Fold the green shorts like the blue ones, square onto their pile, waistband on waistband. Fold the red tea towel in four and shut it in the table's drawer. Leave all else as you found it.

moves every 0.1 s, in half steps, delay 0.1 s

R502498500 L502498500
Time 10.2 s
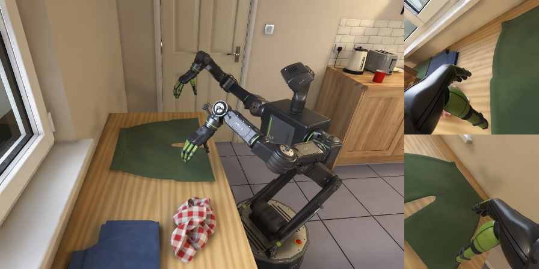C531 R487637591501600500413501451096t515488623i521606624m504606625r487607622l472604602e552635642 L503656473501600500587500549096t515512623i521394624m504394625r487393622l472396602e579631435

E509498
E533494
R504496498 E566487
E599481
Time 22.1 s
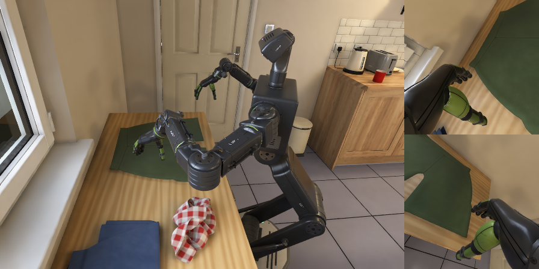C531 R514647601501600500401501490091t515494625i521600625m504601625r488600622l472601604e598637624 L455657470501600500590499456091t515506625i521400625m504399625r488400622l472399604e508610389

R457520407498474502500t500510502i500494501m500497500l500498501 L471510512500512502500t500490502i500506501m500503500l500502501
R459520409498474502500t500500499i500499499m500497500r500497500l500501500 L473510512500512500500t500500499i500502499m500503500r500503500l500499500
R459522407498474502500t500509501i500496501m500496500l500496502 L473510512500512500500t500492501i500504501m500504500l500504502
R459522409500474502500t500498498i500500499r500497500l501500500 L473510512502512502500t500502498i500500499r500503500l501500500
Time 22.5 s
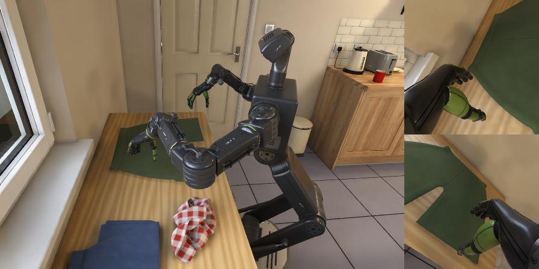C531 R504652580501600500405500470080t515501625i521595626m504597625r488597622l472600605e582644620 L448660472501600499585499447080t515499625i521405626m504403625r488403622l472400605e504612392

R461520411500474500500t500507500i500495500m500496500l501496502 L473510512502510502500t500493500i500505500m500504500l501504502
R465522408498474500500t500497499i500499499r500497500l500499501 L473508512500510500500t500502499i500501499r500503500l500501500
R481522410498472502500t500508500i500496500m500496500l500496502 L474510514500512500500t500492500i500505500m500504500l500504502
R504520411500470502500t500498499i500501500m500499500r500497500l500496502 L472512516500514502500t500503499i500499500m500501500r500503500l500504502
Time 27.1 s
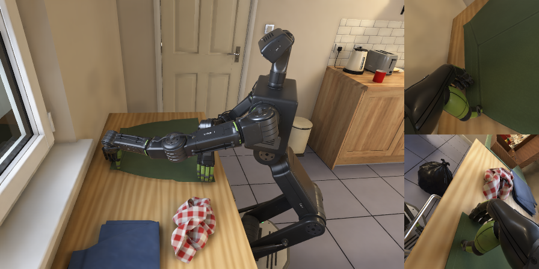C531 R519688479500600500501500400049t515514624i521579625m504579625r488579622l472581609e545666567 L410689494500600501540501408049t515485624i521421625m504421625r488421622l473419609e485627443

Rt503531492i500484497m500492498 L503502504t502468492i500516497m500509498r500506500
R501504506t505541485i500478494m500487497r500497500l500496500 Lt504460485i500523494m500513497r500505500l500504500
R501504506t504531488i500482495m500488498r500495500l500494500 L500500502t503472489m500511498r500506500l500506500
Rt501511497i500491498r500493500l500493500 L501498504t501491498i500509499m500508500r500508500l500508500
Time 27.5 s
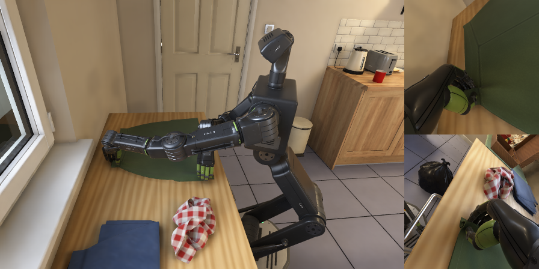C531 R519689480500600500500500400000t518549615i521561622m504567622r488572622l472573609e545667568 L410689494500600500540500408001t517451616i521438622m504432623r488429622l472427609e485627444

R503498506t499498503i499496500m500496501r500492500l500492500 Lt499503503i500504500m500504501r500508500l500508500
Rt499494504i499497500r500493500l500494500 L503498504t499506504i500503501
R503500506t499490505i500499501m500500502r500498500l500498500 L503500504t499510504i500500501m500500501r500501500l500501500
R503500506t499486506i500503502m500502502r500501500l500501500 L501500504t498514505i500497501m500499501r500498500l500498500
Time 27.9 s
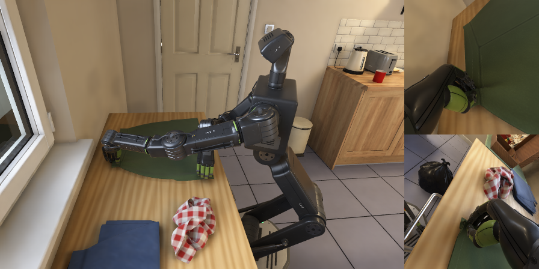C531 R519689481500600500500500400002t517544619i520560623m504563623r488564622l472566609e546667569 L409689495500600500540500408004t517456619i521439624m504435624r488436622l472434609e485627445

R503500506t498483505i501507502m500503502r500503500l500503500 L501500504t498517505i500494501m500498501r500497500l500497500
R501502506t498487504i500505502m500501502r500501500l500501500 Lt499509503i500496501r500502500l500502500
R501502506t498487503 L503500504t500507502i500497502m500500501r500501500l500501500
R501504508t499493503i500498501m500498501r500497500l500497500 L501500506t500501501i500501501m500503501r500503500l500503500
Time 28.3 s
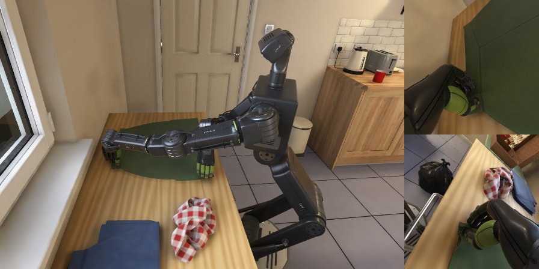C531 R520688481500600500501500400015t515535623i521566625m504564625r488566622l472568609e546666569 L409689496500600500540500408019t515469624i521436625m504434625r488436622l472434609e485627447

Rt501507498i500494498m500498499r500494500l500494500 Lt501487497i500504499m500503500r500503500l500503500
R501504508t502520493i500488496m500495498 L501502504t503471489i499512495m500507497r500504500l500504500
R501506508t504532485i499482493m500491496r500495500l501496500 L501502504t505461480i499518492m500510495r500504500l500504500
R503504506t504527486m500491497 L503500506t504471484i499515494
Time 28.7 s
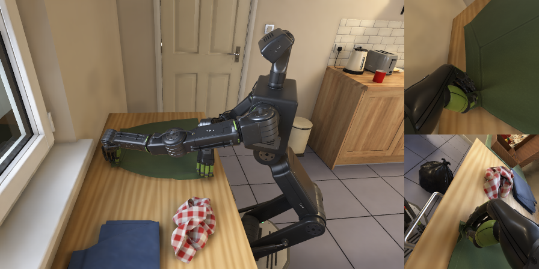C531 R519689482500600500501500400000t516545620i521558623m504559623r488560622l472562609e546666570 L409689496500600500540500408000t515456620i520442623m504439623r488439622l472437609e485626449

R503500506t504525486i499485494l500498500 Lm500507497
R503502506t504525485i500484493m501492497r500498500l500498500 L503500504t505474485i500515494m501508497r500501500l500501500
R501502506t504526485i500483493m501491497l500498500 L501500506t505474485i500516494r500502500l500501500
R501502508i500482493r500498500l500498500 Li500517493m501509497l500502500
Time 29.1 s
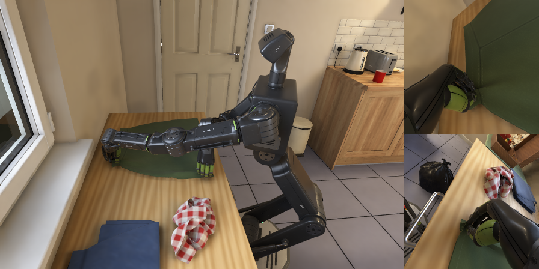C531 R519689483500600500501500400000t516546620i521559624m504559624r488558622l472560609e546666571 L408689497500600500540500408000t515455620i520441623m504440623r488441622l472439609e485626451

Rt504526485 L503500506t505473484
R503502506t504527484m500490496r500498500l500498500 L501500506i501518493m500509497r500501500
R503502506i497481492m500489496 Lm500509497
Ll500501500
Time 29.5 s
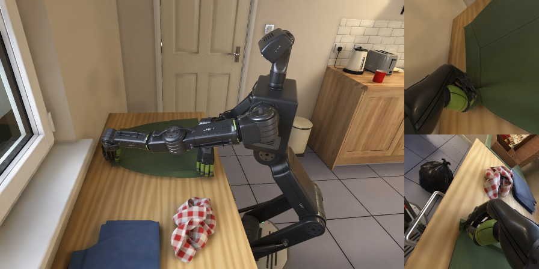C531 R519689484500600499501499400000t517547620i522559624m504559624r488556622l472557609e546666572 L408689498500600500540500408000t517455620i522442624m504441624r488443622l472441609e485625453

Rr500498499 Lt504472484i498518493m500510497r500501500
Ri499480492l500499500 Lm500509496l500502500
Rt505527484i500480492 Lt503471483i498519492m501509496r500502500
Lt504470483i499520492m501510496
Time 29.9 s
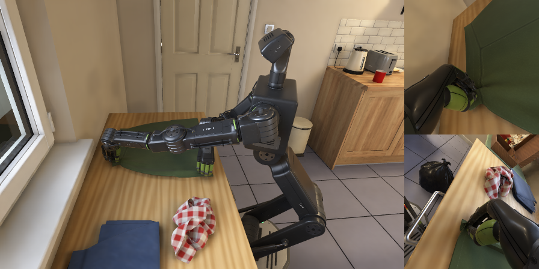C531 R520689484500600500501500400000t515547620i518559624m503558624r488555621l472556609e547666572 L408689498500600500540500408000t517455621i522442624m504442624r488444622l472443609e485625453

Rm501490496
Ll501501500
Rt504527484 Lm500508497r500502500l501502500
Ri499479491r500499500 Lt502471483
L506500501t502471482
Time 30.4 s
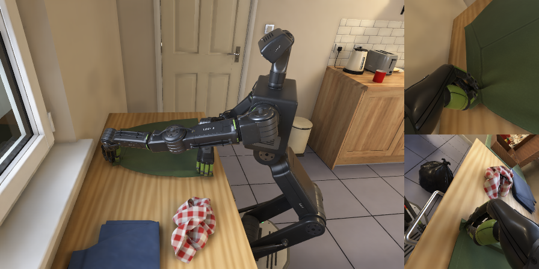C531 R519688484500600500500500400000t516547620i520559625m504557624r488555621l472556609e546666572 L408689498500600500540500408000t519453621i528442625m504445624r488446622l473444609e485625453

R503490506m501490495 L506496501i492520491m501508496l500501500
R501476510t506527484m501490496 L506490503t502471482r500501500
R500458514 L505480505
R501444518l500499500 L505470505t503471482i494522491
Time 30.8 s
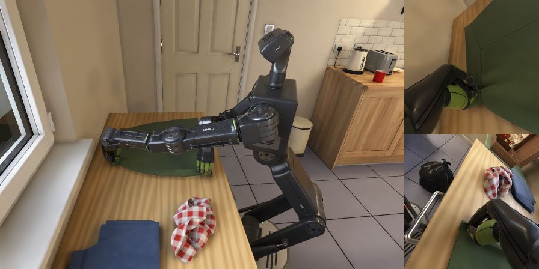C531 R519685485500600500500500400000t514547620i517559625m503557624r488554621l472556609e545665573 L408688498500600500540500408000t517452621i525441625m504446623r488447622l473445609e484625450

R499440522500498500500t506528483r500499500 L505468507
R497442525 L505472505
R498448529 L505478507500502500500i498524489l500501500
R498448533500498500500i503478491 L505482505t504471482
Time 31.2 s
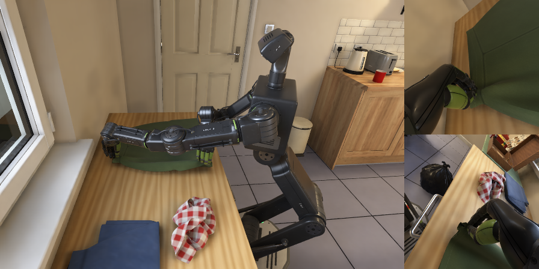C531 R518673490500600500501500400000t514548620i517559625m503557625r488553621l472555609e540660575 L408682499500600500540500408000t517452621i521440626m503446623r488448622l473445609e484623448

R499448535 L507482507
R497446533500498500500m501489495e476456534 L507482507
R497448533500498500500i499477490r500499500l500499500e475452536 L507484505500502500500
R497448535500496500500e483464525 L505484505e498488500
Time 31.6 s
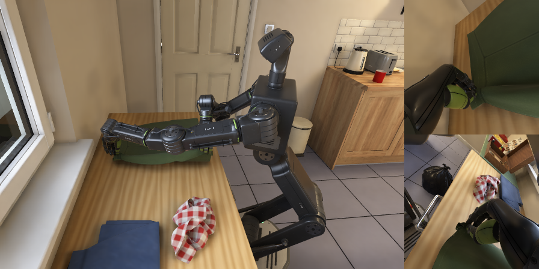C531 R517662497500600500503500400000t517549620i522559625m503555624r488553621l472555609e536652582 L409679501500600500539500408000t517451621i520439626m503445624r488448622l473446609e484622447

R499450536t504527483 L505484505
R497450537500498500500 L505482507500502502500
R497454539 L507486507
R496456541500498500500 L505484507
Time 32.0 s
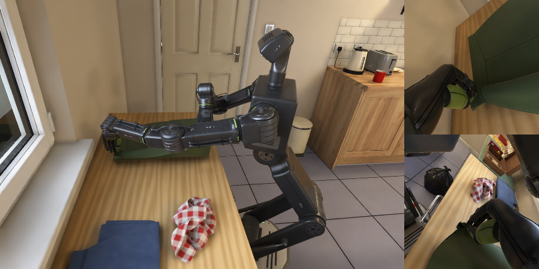C531 R516651505500600500505500400000t516549620i519559625m503555624r488553622l472554609e534646586 L409676502500600500538500407000t517451621i519439626m503445624r488448622l473446609e483620446

R496456543 L505484507
R496456543502498498500 L505486507500502500500
R498456543502496498500 L505486505m501509496
R498458541 L505486507
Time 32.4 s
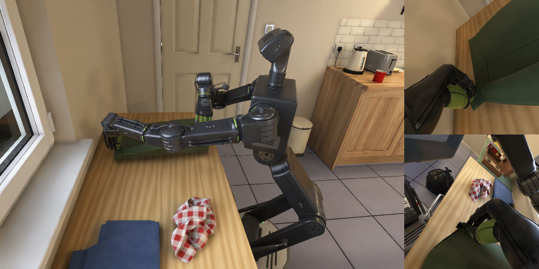C531 R515642515500600500507500400000t516549620i519559625m503555624r488553622l472554609e533640592 L410673504500600500537500407000t517451621i519439626m503445624r488448622l473446609e483619447

R497464533e499470524 L505488505
R499474522500498500500e502466530 L505492503
R502486512e503478522 L504494501
hold
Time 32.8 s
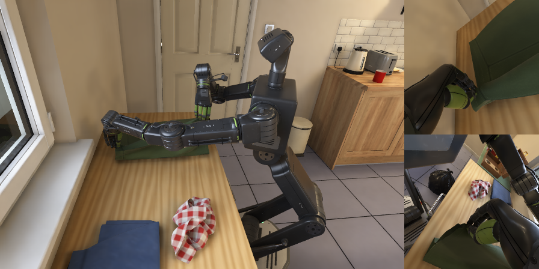C531 R514635521500600500508500400000t516549620i519559625m503555624r488553622l472554609e534634597 L410672505500600500537500407000t517451621i519439626m503446624r488448622l473446609e483618447

R502498500
hold
hold
hold
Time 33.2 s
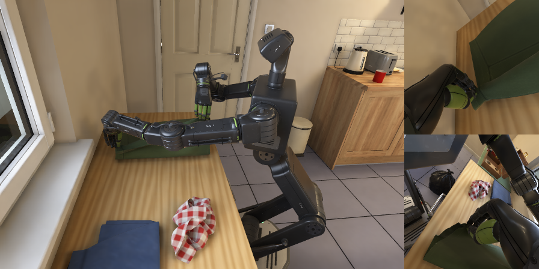C531 R514635521501600500508500400000t516549620i519559625m503555624r488553622l472554609e533634597 L410672505500600500537500407000t517451621i519439626m503446624r488448622l473446609e483618447

hold
R504498499
hold
Lt503472482
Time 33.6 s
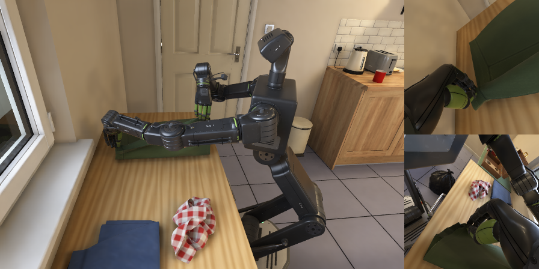C531 R514635521501600500508500400000t516549620i519559625m503555624r488553622l472554609e533634597 L410672505500600500537500407000t517450621i519438626m503446624r488448622l473446609e483618447

hold
hold
hold
hold
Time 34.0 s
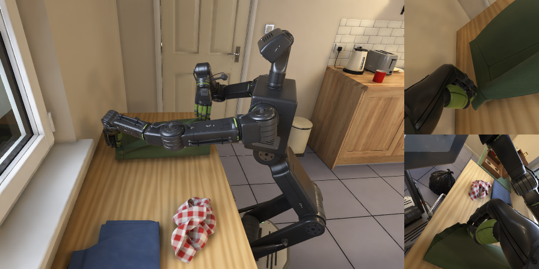C531 R514635521501600500508500400000t516549620i519559625m503555624r488553622l472554609e533634597 L410672505500600500537500407000t517450621i519438626m503446624r488448622l473446609e483618447

hold
hold
hold
hold
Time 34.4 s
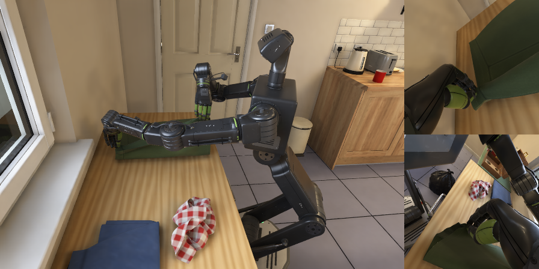C531 R514635521501600500508500400000t516549620i519559625m503555624r488553622l472554609e533634597 L410672505500600500537500407000t517450621i519438626m503446624r488448622l473446609e483618447

hold
hold
hold
hold
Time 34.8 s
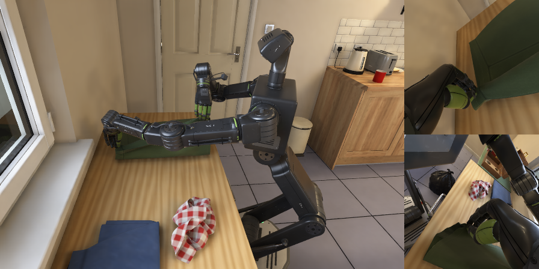C531 R514635521501600500508500400000t516549620i519559625m503555624r488553622l472554609e533634597 L410672505500600500537500407000t517450621i519438626m503446624r488448622l473446609e483618447

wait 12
Lr500501500
hold
hold
hold
hold
hold
hold
hold
B502497500
B507488500
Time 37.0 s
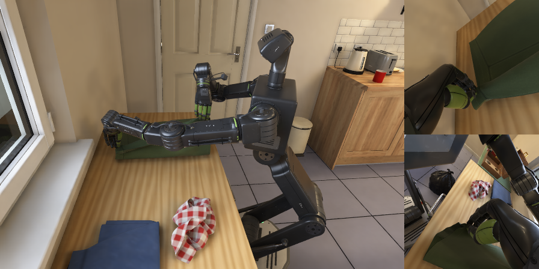C531 R514635521501600500508500400000t516549620i519559625m503555624r488553622l472554609e533634597 L410672505500600500537501407000t518450621i519438626m503446624r488449622l473446609e483618447

B514476500
B521465500
B526457500
B529451500
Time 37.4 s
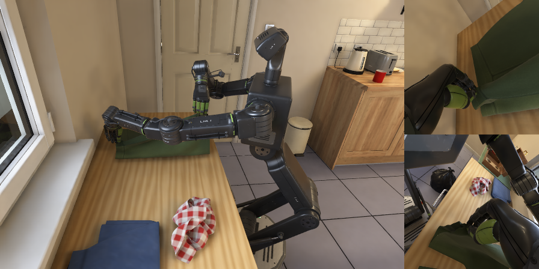C531 R510635538501600500508500400000t516549620i519559625m503555624r488553622l472554609e530634614 L406672521500600500537500407000t518450621i519438626m503446624r488449622l473446609e479618465

B530449500
R505496493500500502500 L503496492500500500500 B531449500
B529452500
B525458500
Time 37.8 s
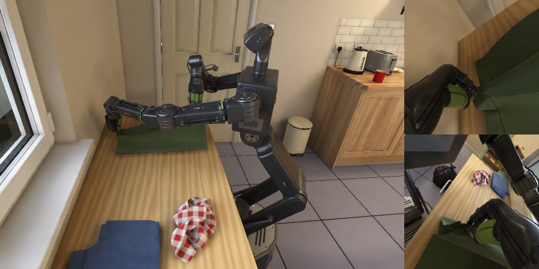C531 R503635563500600500508500400000t516549620i519559625m503555624r488553622l472554609e523634638 L399672546500600500537500407000t518450621i519438626m503446624r488449622l473446609e472618489

B520467500
B513478500
B506489500
hold
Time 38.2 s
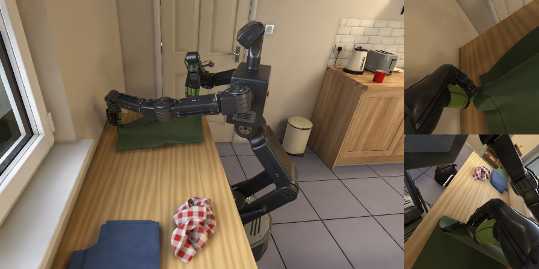C531 R500636576500600500508500400000t516549620i519559625m503555624r488553622l472554609e520634650 L396672559500600499537500407000t518450621i519438626m503446624r488449622l473446609e469618500

hold
hold
hold
hold
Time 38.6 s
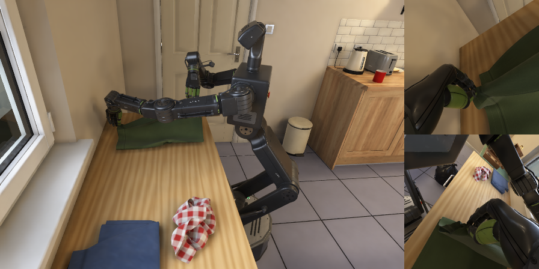C531 R501635574500600500508500400000t516549620i519559625m503555624r488553622l472554609e520634650 L396672557500600500537500407000t518450621i519438626m503446624r488449622l473446609e469618500

hold
L504496499
hold
hold
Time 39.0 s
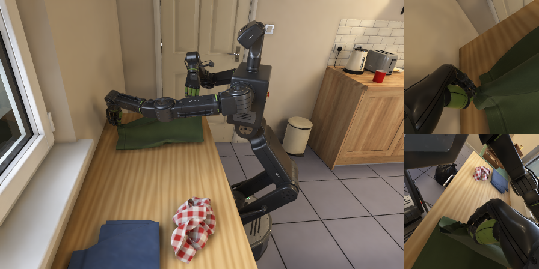C531 R500635575500600500508500400000t516549620i519559625m503555624r488553622l472554609e520634650 L396672558500600500537500407000t518450621i519438626m503446624r488449622l473446609e469618501

hold
hold
hold
hold
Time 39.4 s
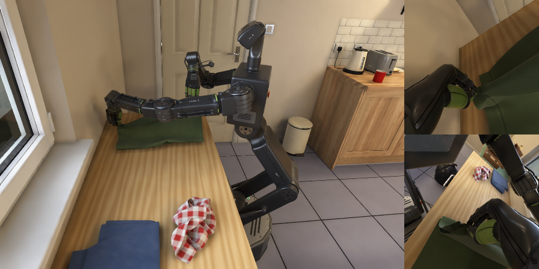C531 R500635575500600500508500400000t516549620i519559625m503555624r488553622l472554609e520634650 L396672558500600500537500407000t518450621i519438626m503446624r488449622l473446609e469618501

hold
hold
hold
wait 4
R503508510 L504500501
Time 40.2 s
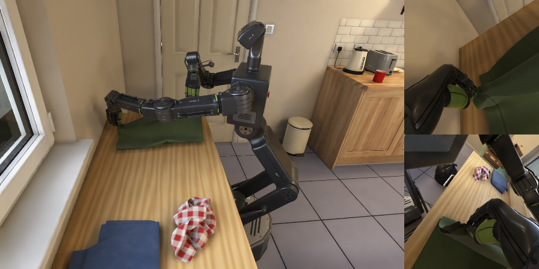C531 R500635574500600500508500400000t516549620i519559625m503555624r488553622l472554609e520634650 L396672558500600500537500407000t518450621i519438626m503446624r488449622l473446609e469618501

R503520522 L505502503
R503530536500498500500 L505504507
R502536544500496500500 L505506509500502500500
R502540546 L503508510
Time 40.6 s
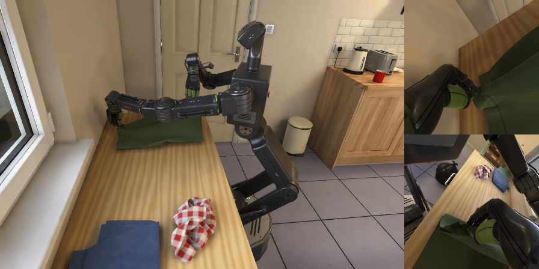C531 R500641580500600500509500400000t516549620i519559625m503555624r488553622l472554609e527638655 L397673559500600500537500407000t518450621i519438626m503446624r488449622l473446609e469619502

R502542546500498500500 L503508508
R502542546 L505508507500502500500
R502542546500496502500 L505508507
R502546542 L505508507
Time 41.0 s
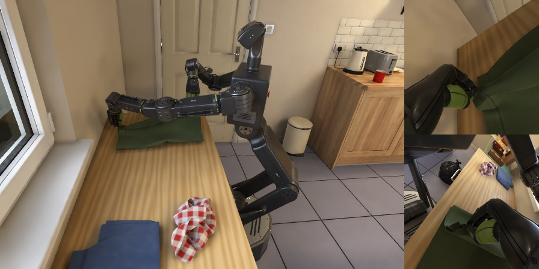C531 R500650590500600500511500401000t516549620i519559625m503555624r488553622l472554609e537643662 L397675561500600500535500406000t518450621i519438626m503446624r488449622l473446609e470620506

R501548536502496500500 L505510507500502502500
R501548534502494500500 L505510507
R503548534500494500500 L505510507
R503550536500494500500 L505510507
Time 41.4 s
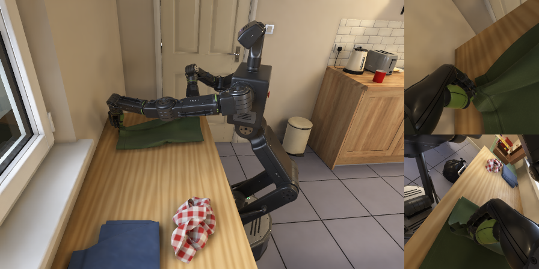C531 R500661599500600500515500401000t516549620i519559625m503555624r488553622l472554609e546646665 L397678563500600500534500406000t518450621i519438626m503446624r488449622l473446609e470621508

R503550536502494500500 L505510507500502500500
R502552532502494500500 L503512508
R502552528500494500500 L503512508500502500500
R501554524500494500500 L505512505
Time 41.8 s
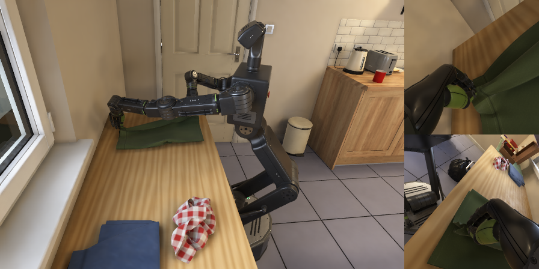C531 R500673606500600500519500402000t516549620i519559625m503555624r488553622l472554609e553648667 L397681565500600500533500406000t518450621i519438626m503446624r488449622l473446609e471621515

R503554522500494500500 L507512505500502500500e512488557
R504542516 L508510501e511490551
R503528510500496502500 Le504498518
R501514504
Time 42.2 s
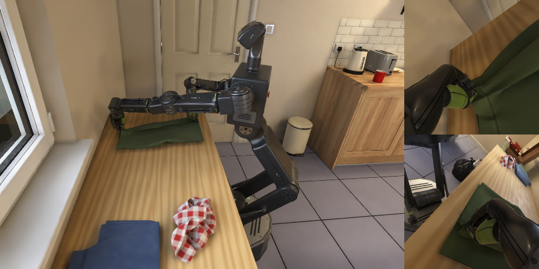C531 R501684611500600499523499403000t516549620i519559625m503555624r488553622l472554609e556650667 L398684566500600500532500405000t518450621i519438626m503446624r488449622l473446609e473619523

R502504500 L505498495
hold
hold
hold
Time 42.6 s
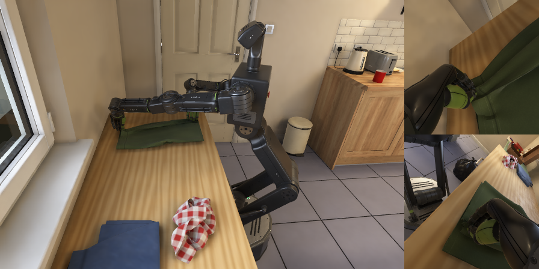C531 R501685611499600500524500403000t516549620i519559625m503555624r488553622l472554609e557650667 L398684566500600500532500405000t518450621i519438626m503446624r488449622l473446609e473619523

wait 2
R502498500t504522489i501481493m501493497 L502496500500498500500t502476485i501525490m501507497r499499500e496510468
R500498502t503518491i501483493m501494497 L504496501500496500500t500490495i501516494m501503499r499496500l500496500e493518448
R500498502t502511495i501486495m501496498r500501500l500502500 L508500499500494500500t498508502i502507498m501497501r500493500l500494500e494516454
R501498504t500495501i500495498m501503500r500506500l500507500 L504494501500492502500t497518504i503502499m500492501r500491500l499491500
